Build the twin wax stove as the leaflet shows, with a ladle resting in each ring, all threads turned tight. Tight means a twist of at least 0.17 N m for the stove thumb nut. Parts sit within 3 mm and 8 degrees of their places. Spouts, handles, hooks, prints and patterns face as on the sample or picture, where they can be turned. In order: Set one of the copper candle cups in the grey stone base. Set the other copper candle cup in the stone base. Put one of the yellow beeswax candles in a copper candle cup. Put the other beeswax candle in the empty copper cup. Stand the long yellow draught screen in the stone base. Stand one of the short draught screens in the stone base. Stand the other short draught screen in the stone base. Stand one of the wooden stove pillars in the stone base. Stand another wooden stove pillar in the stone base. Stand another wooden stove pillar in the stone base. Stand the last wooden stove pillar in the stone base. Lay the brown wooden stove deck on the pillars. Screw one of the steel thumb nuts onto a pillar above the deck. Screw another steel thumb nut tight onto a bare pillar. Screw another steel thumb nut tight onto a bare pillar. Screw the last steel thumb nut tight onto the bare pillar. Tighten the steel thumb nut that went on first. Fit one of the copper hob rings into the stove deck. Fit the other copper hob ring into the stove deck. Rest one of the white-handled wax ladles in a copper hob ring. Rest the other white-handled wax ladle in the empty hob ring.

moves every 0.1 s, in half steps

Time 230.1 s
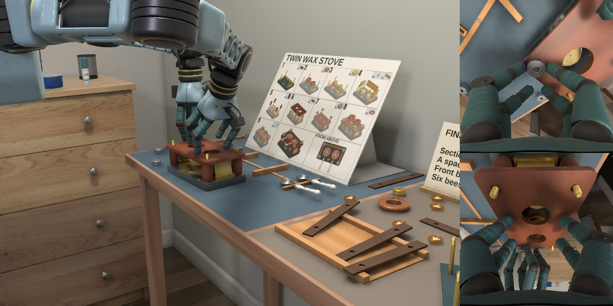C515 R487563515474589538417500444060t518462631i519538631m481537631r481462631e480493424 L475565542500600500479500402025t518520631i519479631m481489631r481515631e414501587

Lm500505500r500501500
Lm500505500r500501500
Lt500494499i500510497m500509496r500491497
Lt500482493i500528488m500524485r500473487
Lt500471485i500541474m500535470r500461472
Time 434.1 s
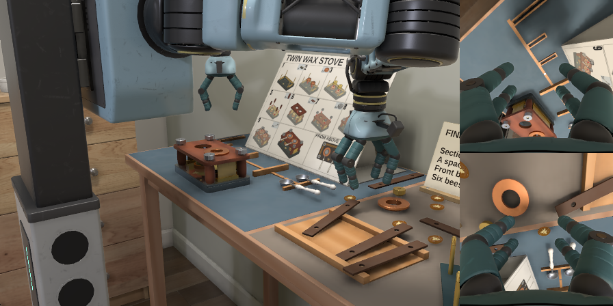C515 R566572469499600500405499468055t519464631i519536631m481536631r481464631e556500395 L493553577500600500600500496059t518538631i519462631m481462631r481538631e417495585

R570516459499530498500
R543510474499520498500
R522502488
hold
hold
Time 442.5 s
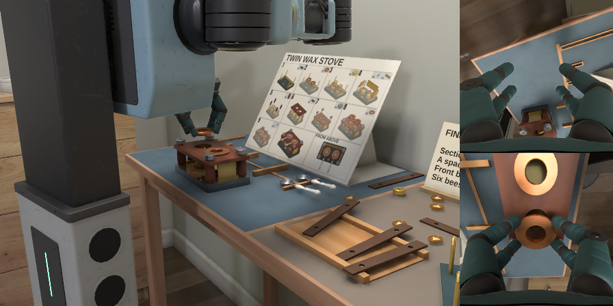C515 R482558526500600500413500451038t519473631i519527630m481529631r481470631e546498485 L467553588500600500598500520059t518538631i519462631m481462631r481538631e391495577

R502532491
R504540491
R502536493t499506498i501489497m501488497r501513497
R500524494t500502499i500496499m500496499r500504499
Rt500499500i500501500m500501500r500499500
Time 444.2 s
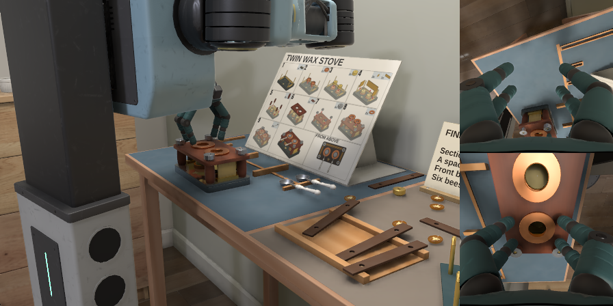C515 R484561524500600500413500451055t518464630i519535631m481536631r481464631e548499484 L467553588500600500598500520059t518538631i519462631m481462631r481538631e391495577

R600476441483500490500t500512500i500488500m500488500r500512500
R617482432480500489500m500488500r500512500
R622488431479500489500t500511500i500489500m500488500r500512500
R622490429479500489500t500502500i500498500m500498500r500502500
R622490429479500489500t500504500i500494499m500494499r500506499
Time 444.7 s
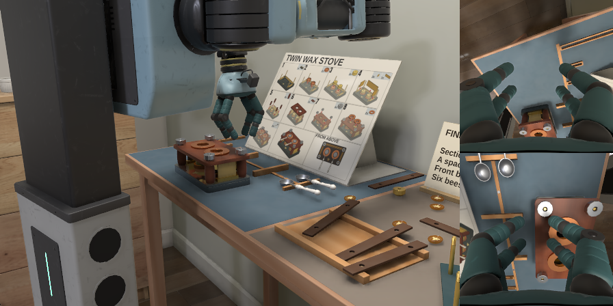C515 R504558513506599489413500451030t518477631i519523631m481523631r481477631e561496470 L467553588500600500598500520059t518538631i519462631m481462631r481538631e391496577

R622490429478500487500t500503500i500496500m500496500r500504500
R622490429478500487500
R622492429478500487500t500504501i500497501m500497501r500504501
R622504429478502487500t500502499i500497499m500496499r500504499e528482418
R617520432480502489500t500507498i500490497m500489497r500511497e521492428
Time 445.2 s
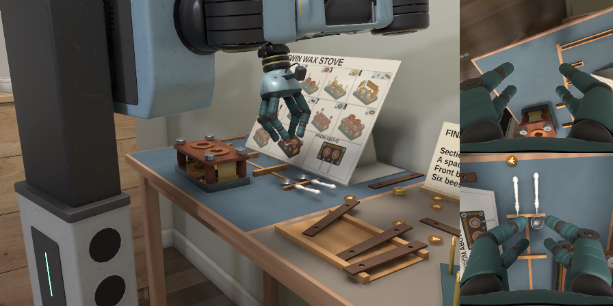C515 R530556499513596474412499452021t518481631i519519631m481519631r481481631e570492451 L467553588500600500598500520059t518538631i519462631m481462631r481538631e391496577

R599552443483500490500t500502499i500497499m500496499r500504499
R575578456487500491500t500505499i500492498m500492498r500508498
R546588469t500497502i500504502m500505502r500495502
R523572484
R507544494
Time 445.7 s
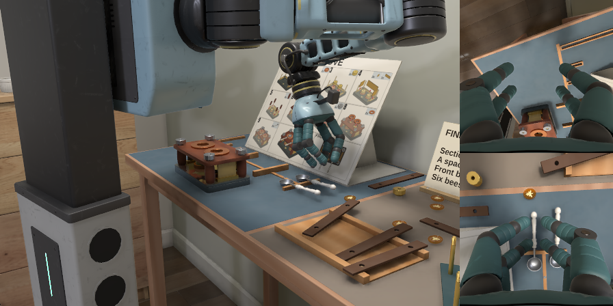C515 R547568489518592465412499452012t518485630i519513630m481513630r481487630e572497444 L467553588500600500598500520059t518538631i519462631m481462631r481538631e391495577

hold
hold
hold
hold
R504518499500500500500
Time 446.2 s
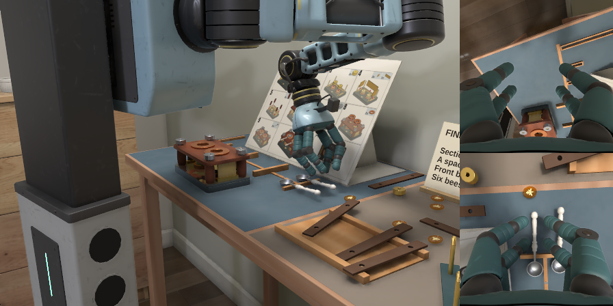C515 R547572489519592465412500452019t518482631i519517631m481517631r481483631e572498444 L467553588500600500598500520059t518538631i519462631m481462631r481538631e391495577

R504534499
R504544499
R502540499
R501526498
R499512498
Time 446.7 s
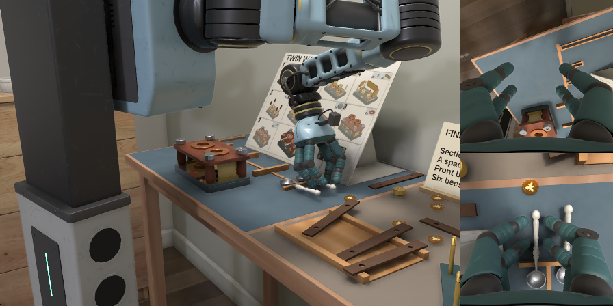C515 R548579489519592465412500452019t518482631i519517631m481517631r481483631e571501445 L467553588500600500598500520059t518538631i519462631m481462631r481538631e391495577

hold
Rt500506500i500495500m500494500r500506500
R499500498
Rt500506500
Rt500506500i500495500m500494500r500506500
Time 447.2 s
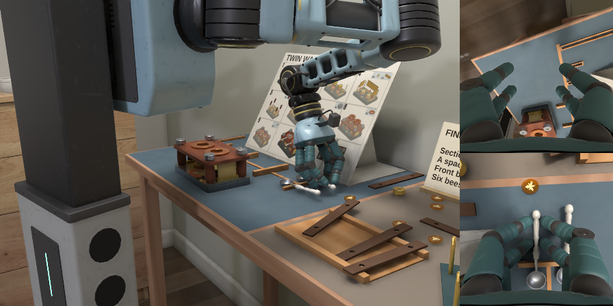C515 R548580489519592465412500452008t518488631i519513631m481512631r481488631e571501445 L467553588500600500598500520059t518538631i519462631m481462631r481538631e391495577

Rt500506500i500495500m500494500r500506500
Rt500506500i500495500m500497500r500503500
Rt500505499i500495500m500500499r500500499
Ri500495500
Ri500497499m500494498r500506498
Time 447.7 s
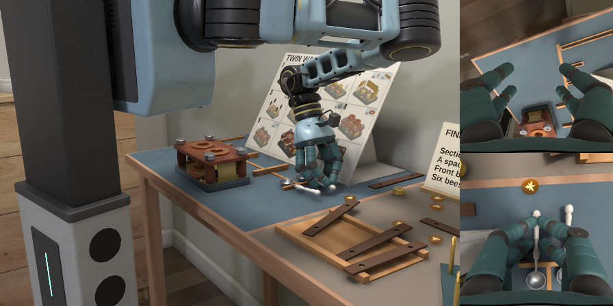C515 R548580489519592465412500452000t518494631i519508632m481511631r481488632e571501445 L467553588500600500598500520059t518538631i519462631m481462631r481538631e391495577

Rt500503498i500496497m500491497r500509497
hold
Ri500496498
hold
R499490498
